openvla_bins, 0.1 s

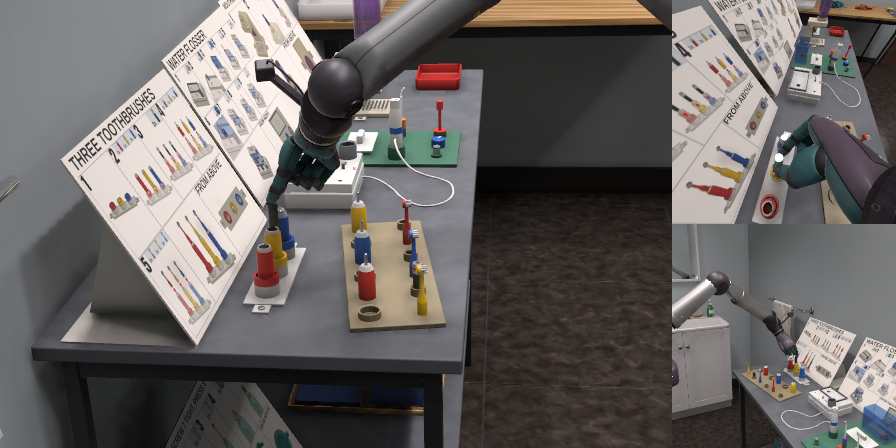R -87 -43 1582, -49 81 32, 23 -24 94, 3, tips 15 33 124, 16 57 126, 7 45 62, -10 43 56, -22 42 51. Base. Camera 718, -5 -92 -40

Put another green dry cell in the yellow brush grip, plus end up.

127 129 128 127 128 128 0 128 128 128 128 128 128 128 128 128 128 128 128 128 128 128 128 128 128
